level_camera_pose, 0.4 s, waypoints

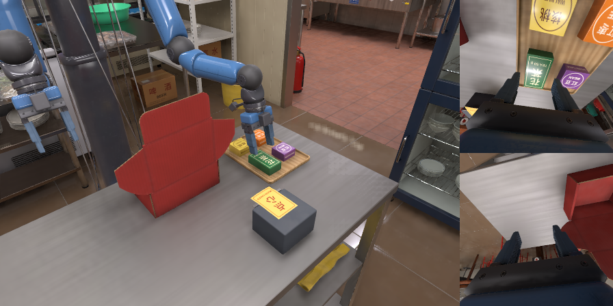R -424 388 615, 26 91 -31, 77 0 64, 65. L 86 556 825, 17 97 -20, 76 -1 64, 65. Base. Camera 635, -2 58 82, 100 3 0
R394597404526591469577500564065 L522639456517597480576499564065 B500500500

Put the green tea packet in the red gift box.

L524651454517597480577500564065
